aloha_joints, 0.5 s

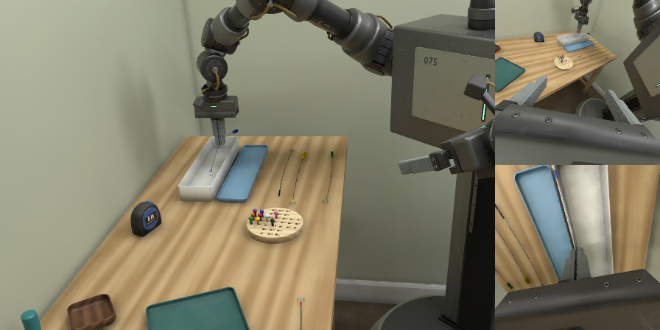R joints 126 2 123 110 47 23 -64, 444 -499 105, 0 0 -100, 70 -72 0, 2. L joints 87 61 -58 113 -57 44 -101, 456 200 290, -6 -88 -47, -100 5 4, 110. Torso joints 624. Camera 1101 671 650, -48 -77 -42, -82 56 -8
[1.510, 1.065, -1.008, 1.979, -0.999, 0.759, -1.770, 1.00, 2.197, 0.030, 2.143, 1.913, 0.821, 0.409, -1.119, 0.02, 0.624]

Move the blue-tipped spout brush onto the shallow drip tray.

[1.509, 1.066, -1.007, 1.981, -0.998, 0.758, -1.769, 1.00, 2.109, -0.031, 2.182, 2.128, 0.810, 0.183, -1.199, 0.05, 0.624]
